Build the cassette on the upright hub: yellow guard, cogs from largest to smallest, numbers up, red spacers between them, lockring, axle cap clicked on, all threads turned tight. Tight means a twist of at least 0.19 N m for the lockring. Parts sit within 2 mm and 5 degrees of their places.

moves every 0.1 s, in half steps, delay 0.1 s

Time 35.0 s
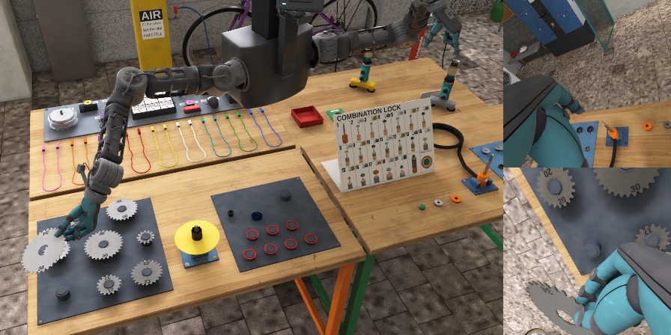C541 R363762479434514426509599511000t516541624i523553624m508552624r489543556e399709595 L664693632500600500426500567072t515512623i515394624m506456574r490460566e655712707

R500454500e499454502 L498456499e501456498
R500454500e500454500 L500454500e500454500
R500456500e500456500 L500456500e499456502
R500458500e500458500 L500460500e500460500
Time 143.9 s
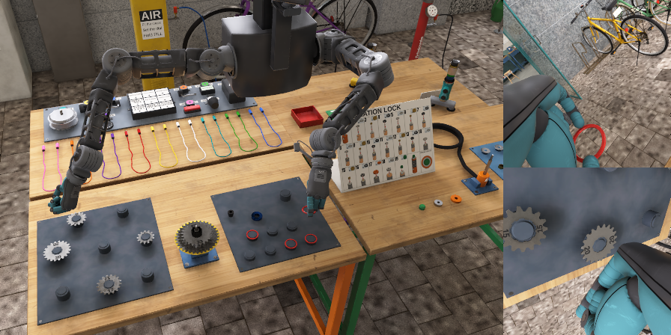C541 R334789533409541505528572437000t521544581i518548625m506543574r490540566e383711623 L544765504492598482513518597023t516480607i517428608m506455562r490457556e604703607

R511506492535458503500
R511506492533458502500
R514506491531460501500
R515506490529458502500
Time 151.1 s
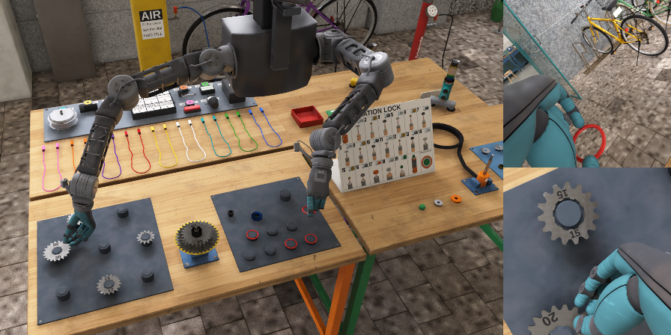C541 R346817516446558439538582543006t515536624i524557625m506556625r490540566e389729608 L544765504492598482513518597023t516480607i517428608m506455562r490457556e604703607

R496500495i500495500m501500500
Ri500495500m500502500
Rt500503499i499498499m500498499r500500499
Rt501511496i498495497m499493497r500500497
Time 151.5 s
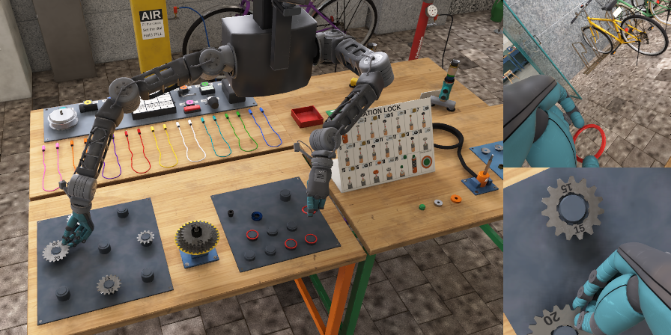C541 R345817516446558439538582543001t515538624i524553626m506556625r490540566e390729608 L544765504492598482513518597023t516480607i517428608m506455562r490457556e604703607

R500500500499500502500t502518493i498493496m499490496
R500498500495502506500i498492496r500500497
R501494503488502510500t502517493i498492497r500500497
R499490502483500516500m500492496r500500497
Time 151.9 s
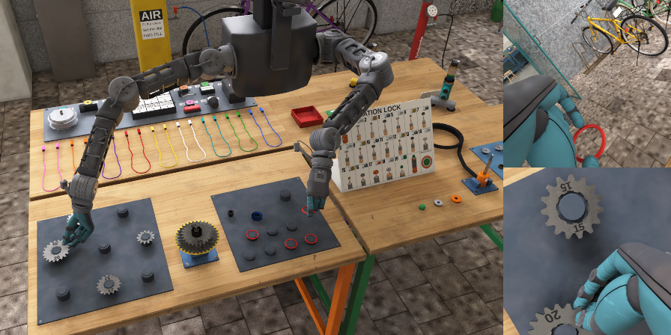C541 R345816516443553437535585539000t515540623i523553625m506553625r490540562e389728609 L544765504492598482513518597023t516480607i517428608m506455562r490457556e604703607

R497486501479500518500r500500497
R499484497478500520500r500501497
R499482497478500520500
R501476498484498514500
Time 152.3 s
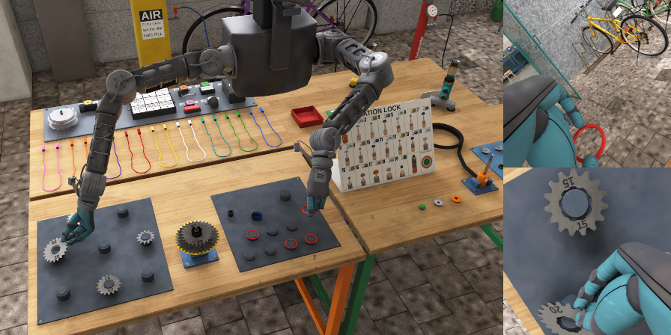C541 R345812515437534430522594526000t515540623i523552625m506552624r490541558e386724613 L544765504492598483513518597023t516480607i517428608m506455562r490457556e604703607

R500468500490498506500r500501498
R498462499496500503500
R498458499
R501460498r500501499
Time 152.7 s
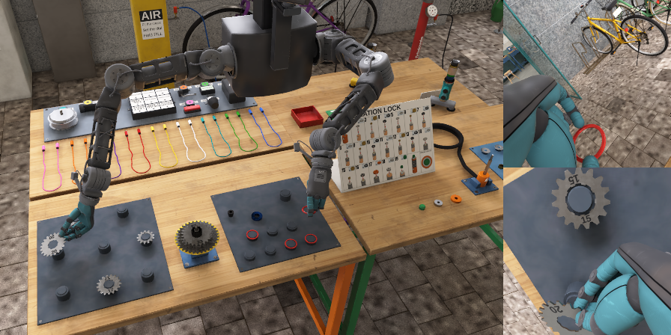C541 R345804515436529429519596522000t515540623i523552625m506552624r490542556e385719616 L544765504492598482513518597023t516480607i517428608m506455562r490457556e604703607

R500466500
R500480500
hold
hold
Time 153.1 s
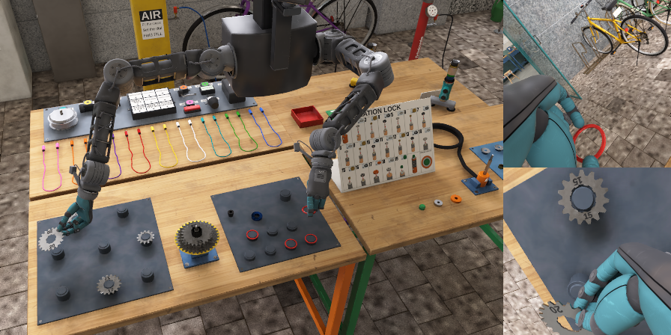C541 R345800515436529429519596522000t515540623i523552625m506552624r490543556e384717618 L544765504492598482513518597023t516480607i517428608m506455562r490457556e604703607

hold
R500484500
R500464500
R498438499
R500422500
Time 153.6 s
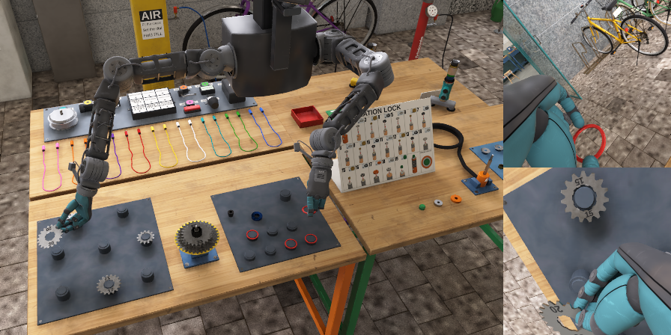C541 R345793515436529429519596522000t515540623i523552625m506552624r490543556e384714620 L544765504492598482513518597023t516480607i517428608m506455562r490457556e604703607

R501414498
R501418498
R498434499
R498454499e497494514
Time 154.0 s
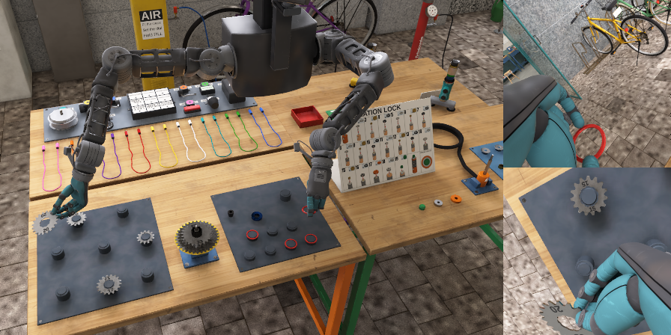C541 R345776515436529429519596522000t515540623i523552625m506552624r490543556e383708624 L544765504492598482513518597023t516480607i517428608m506455562r490457556e604703607

R501478498
hold
R500500500
hold
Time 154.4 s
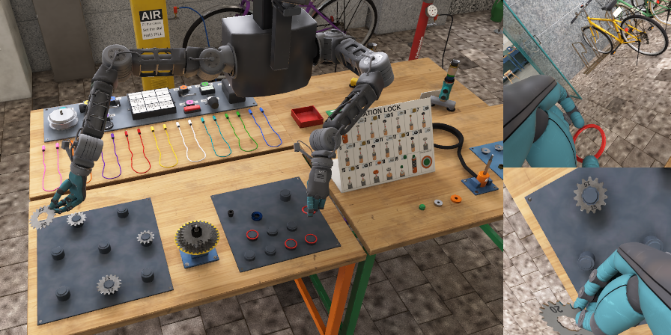C541 R345774515436529429519596522000t515540623i523552625m506552624r490543556e383708625 L544765504492598482513518597023t516480607i517428608m506455562r490457556e604703607

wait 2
B500500496
B500500486
B500500472
B500500457
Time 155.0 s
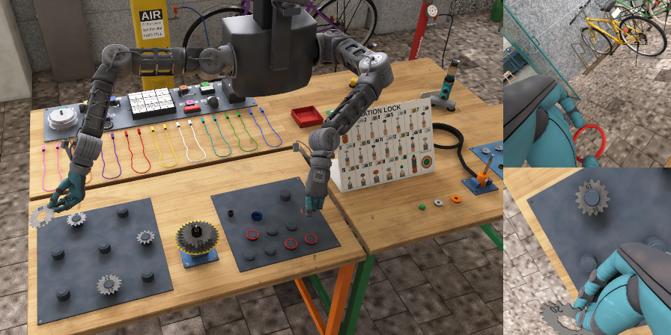C541 R341774519434529430520596521000t515540623i523552625m506552624r490543556e381708630 L540765503492598483515518597023t516480607i517428608m506455562r490457556e601703604

B500500444
B500500435
B500500428
B500500425
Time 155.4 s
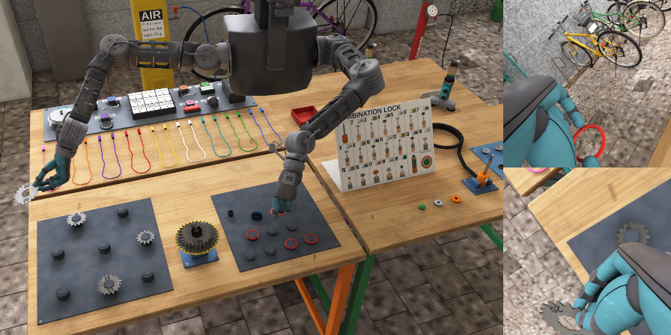C541 R318774551424529442523596518000t515540623i523552625m506552624r490543556e375708656 L511765502489598484531518593023t516480607i517428608m506455562r490457556e587703590

B500500425
B500500428
B500500434
B500500444
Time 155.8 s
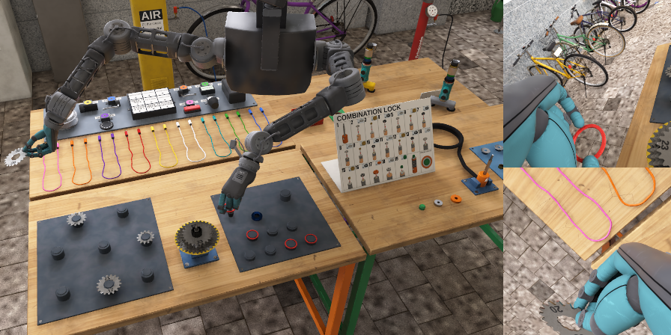C541 R296774596413529460526596513000t515540623i523552625m506552624r490543556e375708686 L474765507486598487550518585023t516480607i517428608m506455562r490457556e568703577

B500500457
B500500471
B500500486
hold
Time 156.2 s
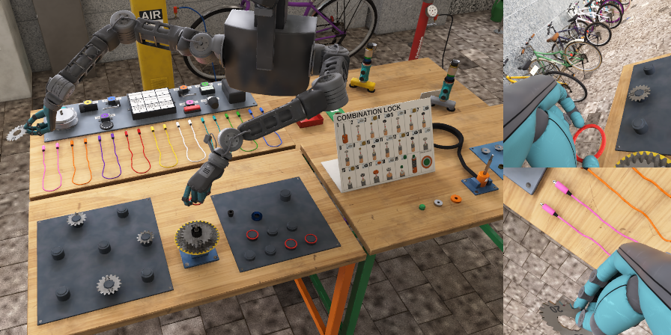C541 R289774622409529470528596509000t515540623i523552625m506552624r490543556e377708699 L456765513485598489559518578023t516480607i517428608m506455562r490457556e559703573

hold
hold
hold
hold
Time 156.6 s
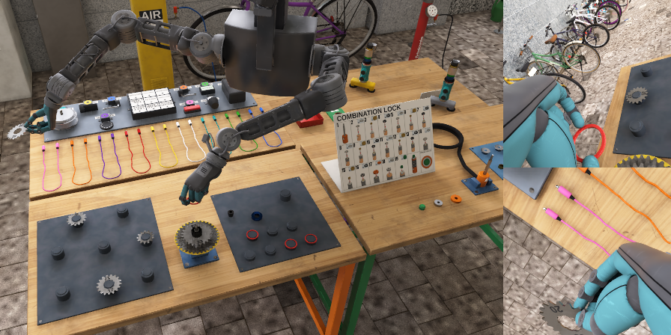C541 R289774622409529470528596509000t515540623i523552625m506552624r490543556e376708698 L456765513485598489559518578023t516480607i517428608m506455562r490457556e559703573

hold
L501518503
L502540505499500502500
L507568508498500504500
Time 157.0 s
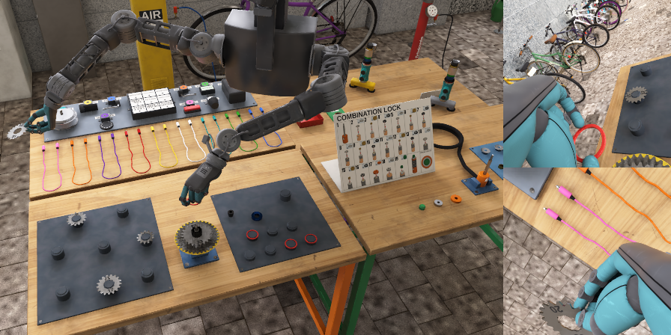C541 R289774622409529470528596509000t515540623i523552625m506552624r490543556e376708698 L456769513484598489559519578023t516480607i517428608m506455562r490457556e559704573

L508584511e507536495
L508590511498500504500e498538495
L503582508
Rt501517493i499493497m499494498 L502566505
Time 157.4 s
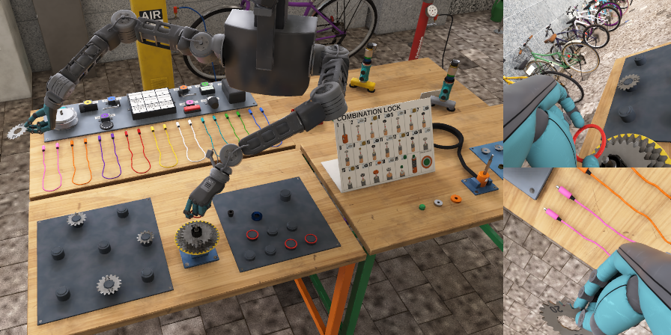C541 R289774622409529470528596509000t515540623i523552625m506552624r490543556e376708698 L457786515482597487559521578023t516480607i517428608m506455562r490457556e560712572

L501548503
L500524500
hold
hold
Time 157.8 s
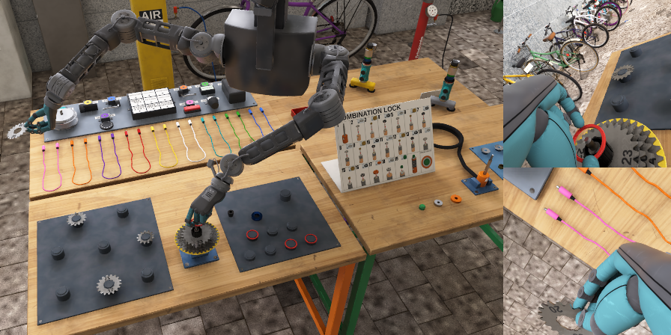C541 R289774622409529470528596509000t515540623i524552624m505552625r490543556e376708698 L457793516482597487559521578023t516480607i517428608m506455562r490457556e559717572

hold
L500512496
L500524491
L497526492
L497518492
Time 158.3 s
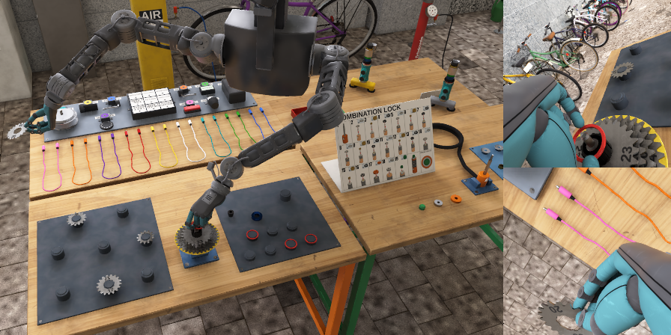C541 R289774622409529470528596509000t515540623i524552624m505552625r490543556e376708698 L457796514482597487559521578023t516480607i517428608m506455562r490457556e558720572

L497510496
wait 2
L500500500
hold
L499504497501500498500
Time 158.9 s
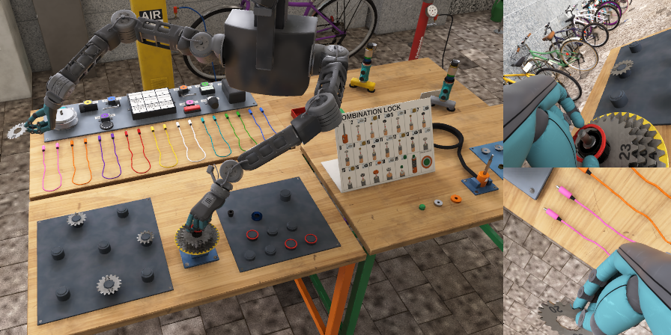C541 R289774622409529470528596509000t515540623i524552624m505552625r490543556e376708698 L457798514482597487559521578023t516480607i517428608m506455562r490457556e557721572

L499506497502500496500
L496504498
L496502495
L497502494
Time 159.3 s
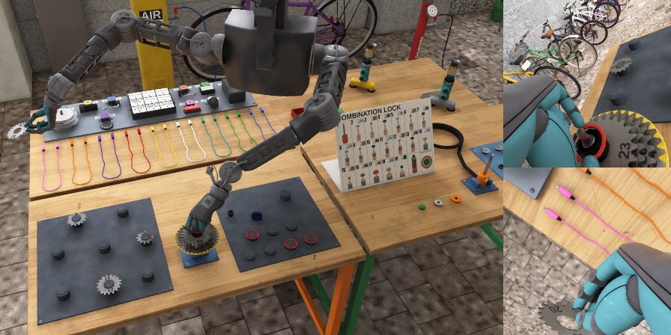C541 R289774622409529470528596509000t515540623i524552624m505552625r490543556e376708698 L457798513483598488559520578023t516480607i517428608m506455562r490457556e556721572

L496500495
hold
L496498495
hold
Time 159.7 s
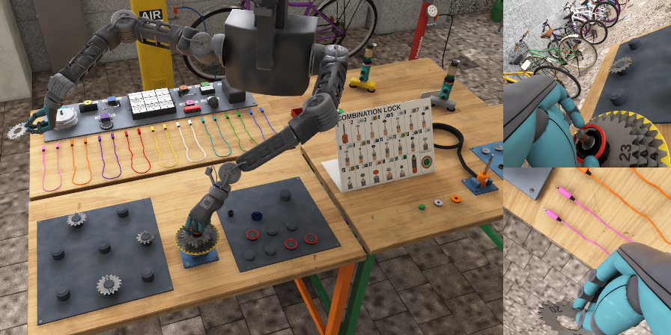C541 R289774622409529470528596509000t515540623i524552624m505552625r490543556e376708698 L456799513483598488559519578023t516480607i517428608m506455562r490457556e555721573

hold
R522500484500496500500 L498502495510500494500
R546500472500490500500 L497502494518500487500
R563502463500488500500 L497502494523498483500e467522512
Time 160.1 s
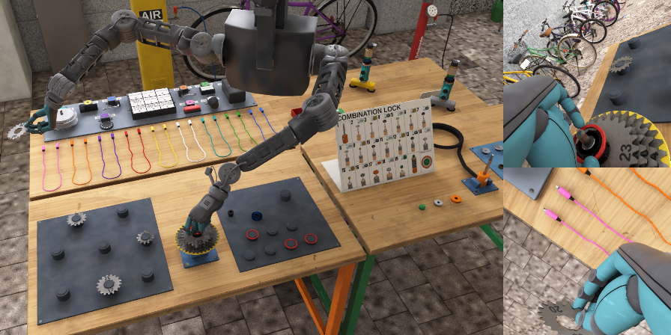C541 R292774620410529468528596510000t515540623i524552624m505552625r490543556e377707699 L456799513486599493560514579024t516480607i517429608m506455562r490457556e552721573

R566502460500486500500 L497502496522498484500
R580504452500484500500 L498504499515500490500
R591504446500482500500 L502504501t500494498i501505498e498518504
R600506444500480500500 L502508501t500498499i500502499e506522501
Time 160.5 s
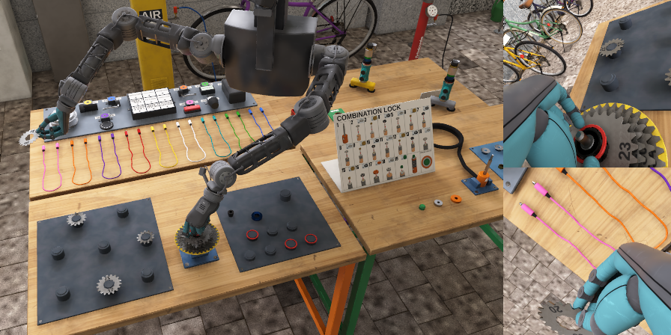C541 R307775611414529459526596513000t515540623i524552624m505552625r490543556e377706700 L456800513496600505560499580024t516480607i517429608m506455562r490457556e548726575

R600506444500478500500t501517493i498494498m500493496 L502510501t500502500i500499500
R600506444500478500500 L500508500t499504500i499497500
R599506441500480500500 Lt499506501i499495500
R599506441500480500500 Lt500503500i500495500m500501503r500501502
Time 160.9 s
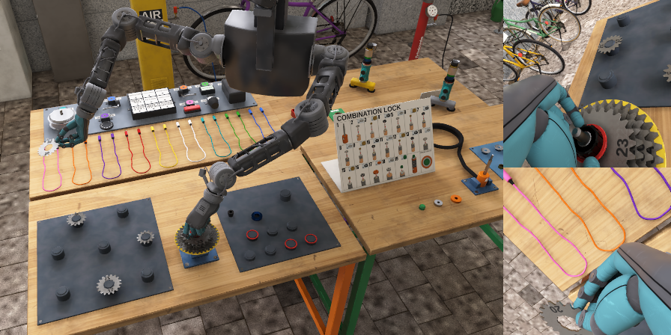C541 R328776599421529446524596517000t515540623i523552625m506552624r490543556e377707698 L456801513496600505560499580027t516483607i516426608m506455562r490457556e548729575

R599506441500480500500 L500496500m500501506r500502506
R600506444500480500500 L500482500t500499500i500499500r500503507
R600504444500480500500 L500466500t500499500m500500506r500501506
R599504441500478500500 L501444498m500500506r500500504
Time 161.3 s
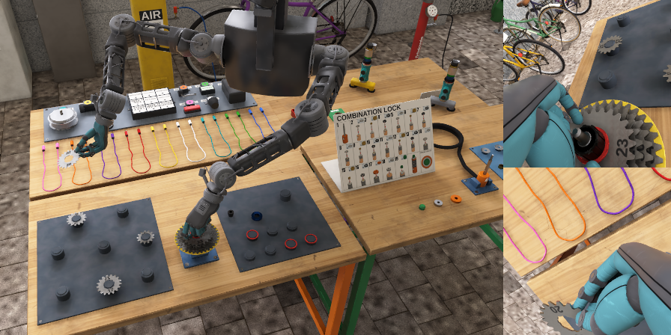C541 R349777586429529436521596520000t515540623i523552625m506552624r490543556e374713693 L456799513496600505560499580030t516485607i516422608m506456568r490460562e549727575

R599506441500478500500 L506430501r500500503
R599506441500480500500 L537440515500502500500m500500503
R599506441500480500500 L572466531498504499500
R602506443500480500500e501552437 L593510538497504496500
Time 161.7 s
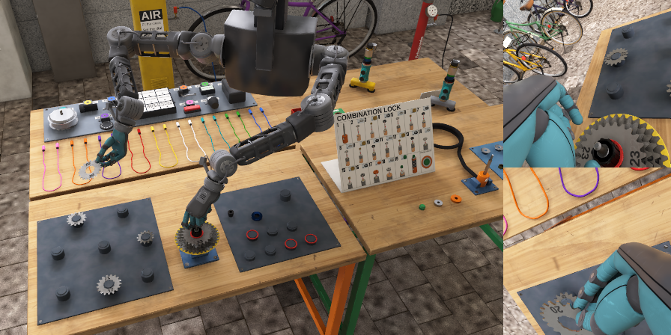C541 R370778573439529426517596523000t515540623i523552625m506552624r490543556e373724682 L461787515496600504561499579030t516484607i516422608m506456574r490460566e561719571

R600506444500480500500e506550433 L592544540499504497500
R596504442500480500500 L586568539499506497500
R598506443500480500500 L582574537499506497500
R601506442500480500500 L583574535497504496500
